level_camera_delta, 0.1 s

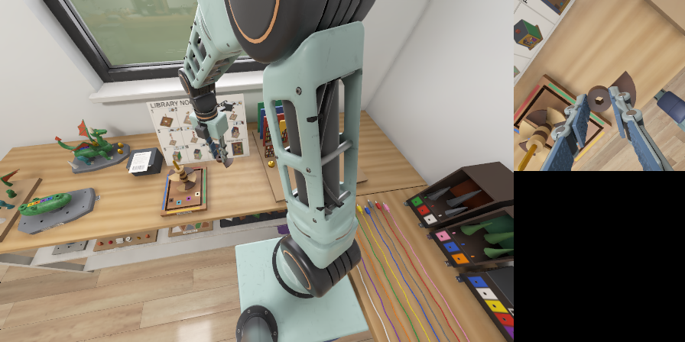R -143 497 420, 1 100 -1, 91 -1 -43, 29. Base. Head -10 55. Camera 1480, 0 82 57, 100 0 0

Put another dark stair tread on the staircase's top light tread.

R448482497500518500491 B500500500
